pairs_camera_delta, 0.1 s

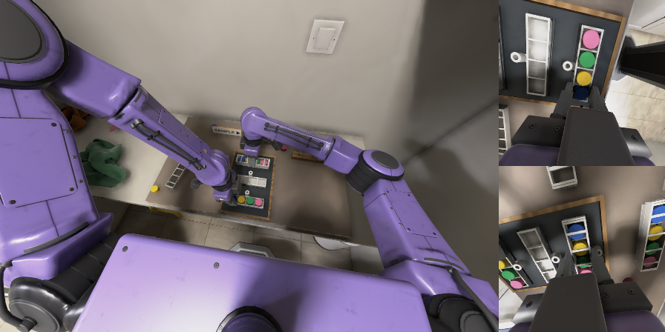R 15 -27 680, 1 51 86, 19 -84 50, 35. L -55 114 603, 19 53 83, -17 85 -51, 34. Base. Head 9 59. Camera 628, 0 -51 -86

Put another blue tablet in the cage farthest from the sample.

R: position x=-1 y=+0 z=+0 rotation rx=+0.0 ry=-0.1 rz=+0.2 grip=-6 | L: position x=-1 y=-1 z=-1 rotation rx=+0.1 ry=+0.1 rz=+0.0 grip=+7 | base forward=+0 left=+0 turn_left=+0.0 | head pan=+0.0 tilt=-0.1
